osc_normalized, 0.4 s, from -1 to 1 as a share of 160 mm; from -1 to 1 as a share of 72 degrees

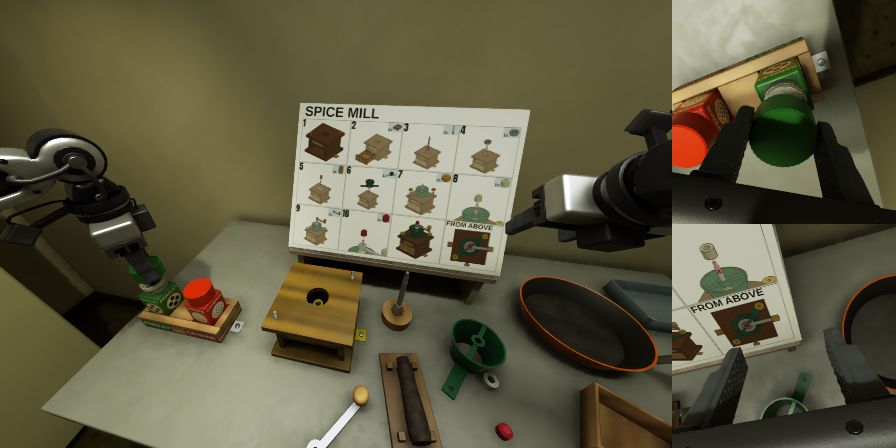R 420 -274 1067, 61 -8 -78, -14 -99 -1, 61. L 387 383 963, 0 0 -100, 66 75 0, 47. Base. Camera 127 8 1269, 81 7 -58, 9 -100 0

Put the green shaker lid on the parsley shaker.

[0.000, 0.000, 0.000, 0.000, 0.000, 0.000, -0.11, -0.018, 0.014, -0.088, 0.000, 0.000, 0.017, 0.27, 0.000, 0.000, 0.000]
